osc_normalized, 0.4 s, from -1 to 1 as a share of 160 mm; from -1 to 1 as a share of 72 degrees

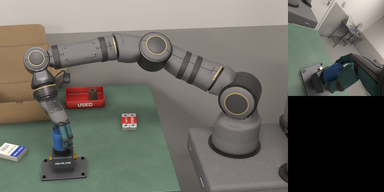R 544 39 97, 0 0 -100, -41 91 0, 51, tips 13 8 104, 20 71 106, 5 71 106. Base. Camera 461 1104 808, -11 -87 -48, -99 12 1

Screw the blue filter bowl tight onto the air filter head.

[0.007, 0.003, 0.004, 0.000, 0.000, -0.004, 0.35, -0.002, 0.024, 0.000, 0.000, -0.042, 0.000, 0.000, -0.047, 0.000, 0.000, 0.000, 0.000]
